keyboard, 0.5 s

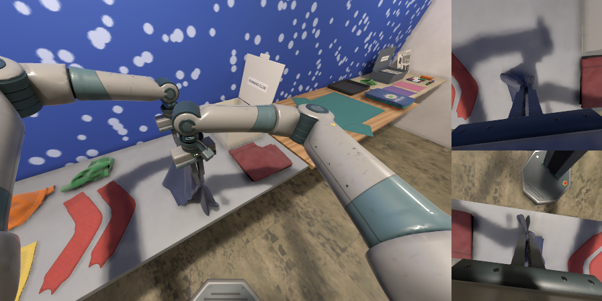R -97 460 333, 0 100 0, -86 0 -51, 8. L -204 460 515, 0 100 0, 86 0 51, 8. Base. Head 0 43. Camera 677, 0 68 73, 100 0 0

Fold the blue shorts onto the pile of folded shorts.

R> d6 r51 w4 q2 x4 L> d1 r52 s1 q2 x3
